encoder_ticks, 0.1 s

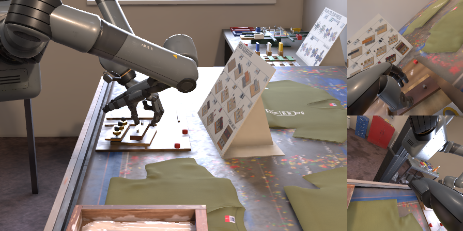R joints 59 117 -84 112 -40 83 54, 321 -350 191, -2 4 -100, -51 86 5, 28, tips 58 103 74, 33 143 96, 6 153 101, -22 145 97. L joints 110 47 -120 116 -131 34 -90, 461 23 66, -1 1 -100, -87 49 1, 35, tips 17 -21 123, 26 -73 124, 6 -72 125, -13 -40 66. Torso joints 695. Base. Camera -84 -1615 657, 35 88 -32, 93 -37 0
2725,3378,1096,3326,1593,2998,2668,28,58,103,74,33,143,96,6,153,101,-22,145,97,3299,2582,679,3371,554,2435,1025,35,17,-21,123,26,-73,124,6,-72,125,-13,-40,66,695,0,0,2048

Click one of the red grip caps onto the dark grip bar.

2725,3376,1096,3324,1593,2998,2668,29,59,103,74,33,143,96,6,154,101,-22,145,97,3313,2557,657,3275,645,2393,966,30,17,-23,123,26,-72,125,6,-69,124,-13,-40,66,695,0,0,2048
